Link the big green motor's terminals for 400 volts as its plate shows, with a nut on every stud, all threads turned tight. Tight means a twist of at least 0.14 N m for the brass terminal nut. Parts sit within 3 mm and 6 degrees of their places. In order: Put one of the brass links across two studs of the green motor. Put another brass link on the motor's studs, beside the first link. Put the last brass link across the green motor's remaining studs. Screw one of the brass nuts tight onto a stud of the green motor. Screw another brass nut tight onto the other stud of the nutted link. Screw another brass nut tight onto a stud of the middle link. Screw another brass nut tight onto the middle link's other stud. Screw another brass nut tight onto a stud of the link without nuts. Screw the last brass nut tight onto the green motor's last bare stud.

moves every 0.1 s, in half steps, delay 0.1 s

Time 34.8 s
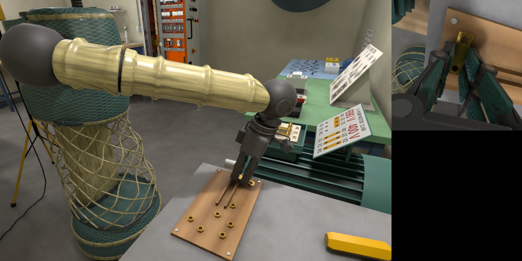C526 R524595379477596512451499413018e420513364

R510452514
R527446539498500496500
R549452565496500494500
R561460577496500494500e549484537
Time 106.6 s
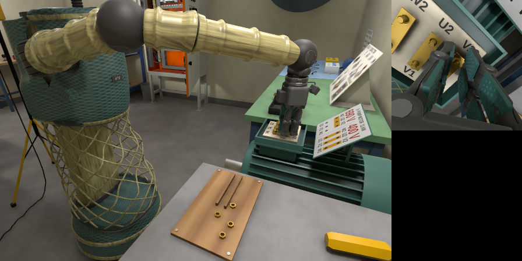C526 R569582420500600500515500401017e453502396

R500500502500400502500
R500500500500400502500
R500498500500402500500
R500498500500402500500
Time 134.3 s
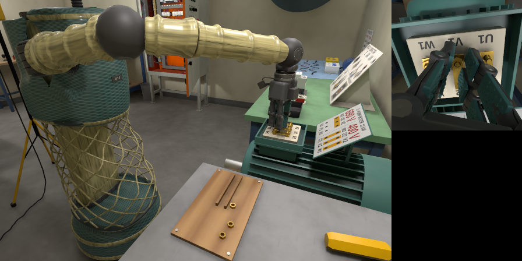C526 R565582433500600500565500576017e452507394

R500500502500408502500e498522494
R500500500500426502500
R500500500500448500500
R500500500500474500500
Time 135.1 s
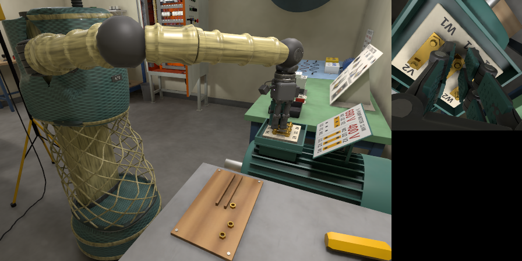C526 R565582433500600500501500600017e452510393

hold
hold
hold
hold
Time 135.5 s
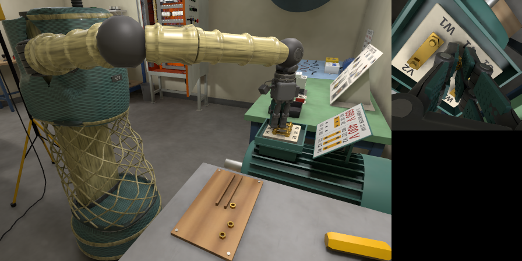C526 R565582433500600500502500600008e452510393

R500500500500542500500e500486504
R500500500500584498500
R500500500498598498500
R500500500500598500500
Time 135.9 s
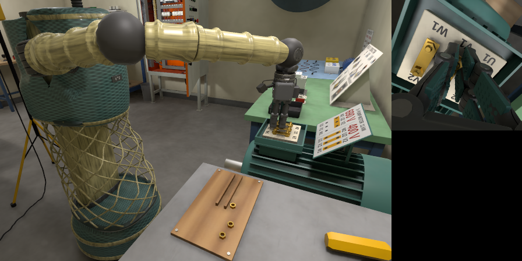C526 R565582433500600500542500591008e452507394

R500500500500598500500
R500500500498600500500
R500500500500600500500
R500500500500600498500
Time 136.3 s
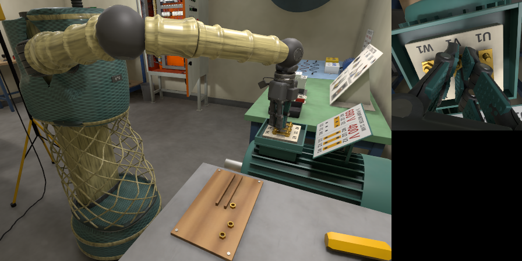C526 R565582433500600500593500537008e452504395

R500500500498600498500
R500500500500602500500
R500500500500602500500
R500500500498604500500
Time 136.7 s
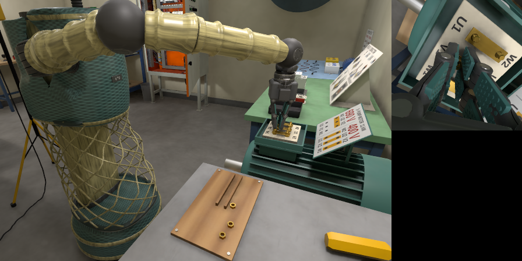C526 R565582433500600500592500462008e453501396

R500498500500604500500e502474512
R500498500500604498500
R500498500498604498500
R500498500498604500500
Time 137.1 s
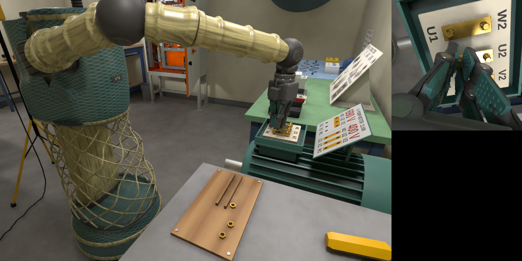C526 R565582433500600501537500407008e453496398

R500498500500602500500
R500498500500604498500
R500498498498604500500
R500498498498604500500
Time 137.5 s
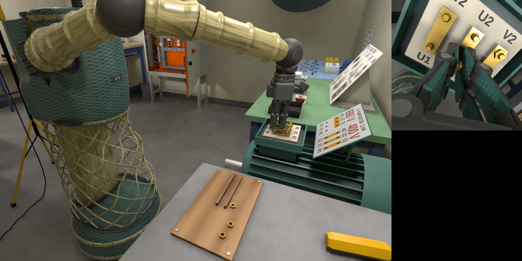C526 R565582433500600501460501408008e453491401

R500498500498604500500
R500498500498604500500
R500498498498604498500
R500498498498604498500e504468524
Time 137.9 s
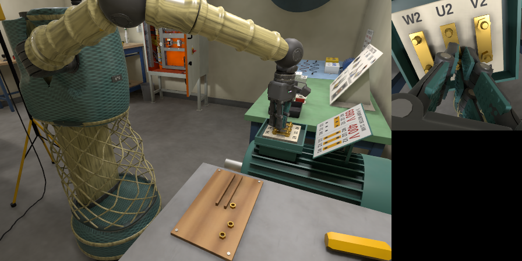C526 R565582433500600500406500465008e454486405

R500498498498604500500
R500498498500594500500
R500498498500574500500
R500498498498550500510
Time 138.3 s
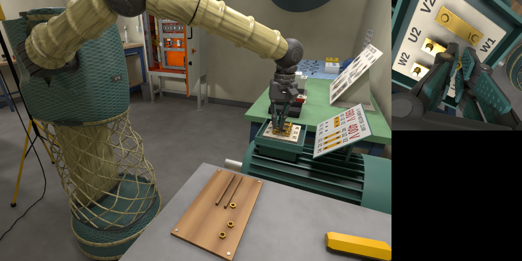C526 R565582433500600501407500537008e455481410

R500498498498522500509
R500498500
hold
R500500502500478500500
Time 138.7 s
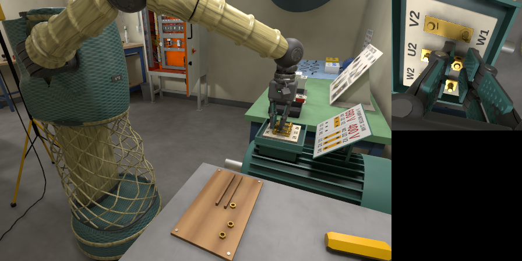C526 R565582433500600500414500552017e455480411

R500500502500436500500
R500500500500404500500
R498500500500394500500
R500500502500396500500
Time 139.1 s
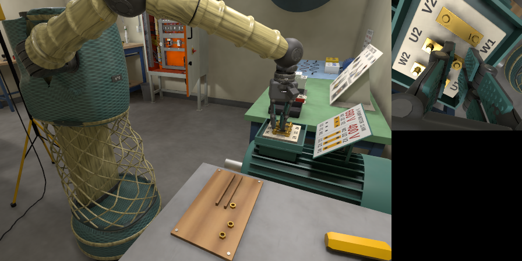C526 R565582433500600500400500501017e454484406

R500500500500396502500
R500500498500396502500e500522486
R500500500500396500500
R500500502500396500500
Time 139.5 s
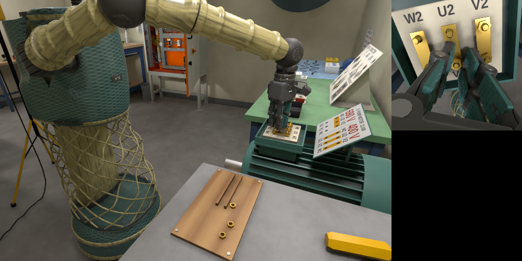C526 R565582433500600500423500436017e454489403

R498500500500398500500
R500500500500396502500
R500500502500396502500
R500500502500396500500
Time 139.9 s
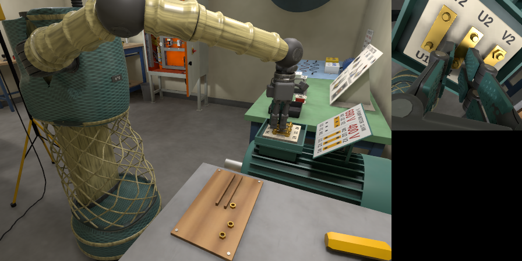C526 R565582433500600500492500400017e453494399

R500500500500396500500
R500500500500398500500e498530486
R500500502500396502500
R498502502500396502500
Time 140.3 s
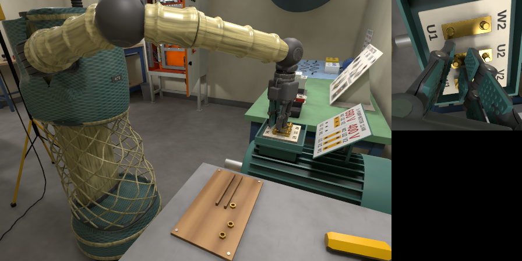C526 R565582433500600500565500424017e452499396

R500498500500398500500
R500498500500400500500
R500500500500400502500
R500500500500400502500
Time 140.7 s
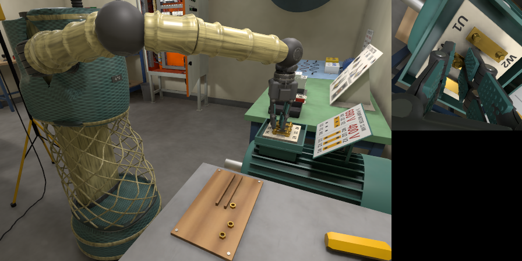C526 R565582433500600500600500502017e452505394

R500500502500400500500
R500500500500400500500
R500500500500400500500
R500498502500400500500
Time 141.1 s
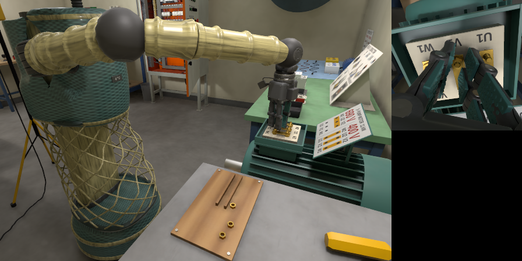C526 R564582433500600500571500571017e452508393

R500500502500404502500e500522496
R500500500500418502500
R500502500500438500500
R500498500500466500500
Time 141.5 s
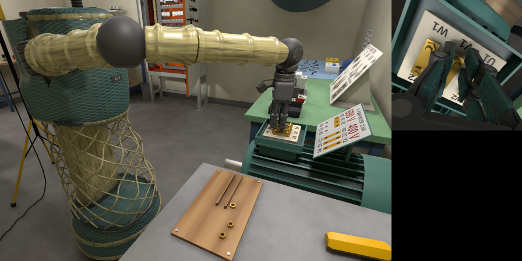C526 R565582433500600500511500599017e452511392

R500498502500490500500
hold
R500500500500500500483
hold
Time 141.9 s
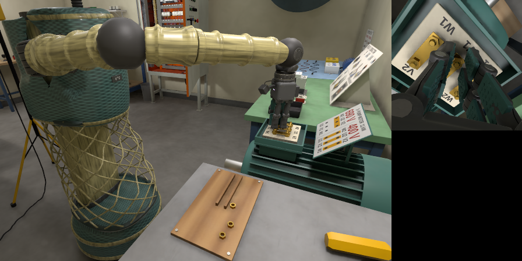C526 R565582433500600500502500600017e452511392

hold
hold
hold
hold
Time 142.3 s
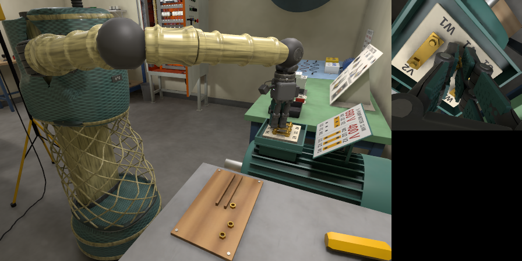C526 R565582433500600500502500600008e452511392

R500500500498542500500
R500500500500584500500e498480504
R500500500500598498500
R500500500498600500500
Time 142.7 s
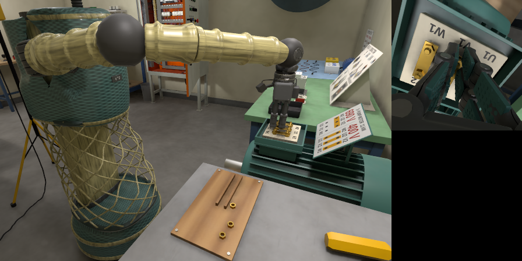C526 R565582433500600501541500591008e452509393

R500500500500600500500
R500500500500600500500
R500500500498598500500
R500500500498598498500
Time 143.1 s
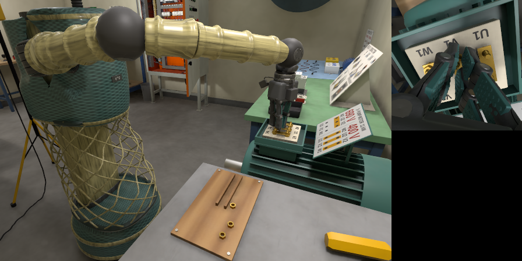C526 R565582433500600500596500528008e452505394

R500500500500598498500
R500500500500598500500
R500500500500600500500
R500500500500602498500
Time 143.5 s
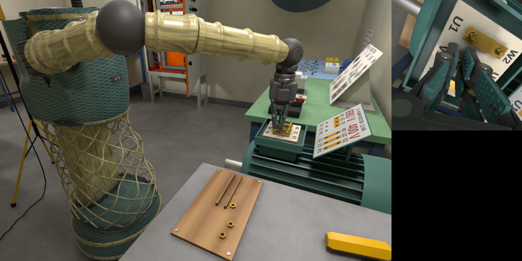C526 R565582433500600500593500463008e453503395

R500500500500602500500
R500500498500604500500
R500500500498604500500
R500500500498604500500
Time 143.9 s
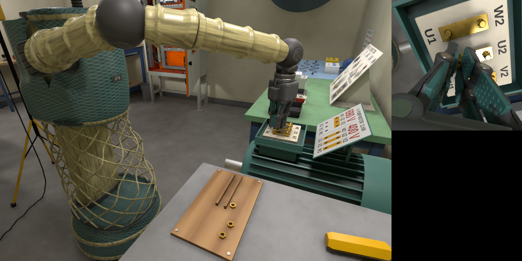C526 R565582433500600500530500405008e453498397

R500500500498604498500
R500500500500604498500
R500498498500602500500
R500498498500604500500
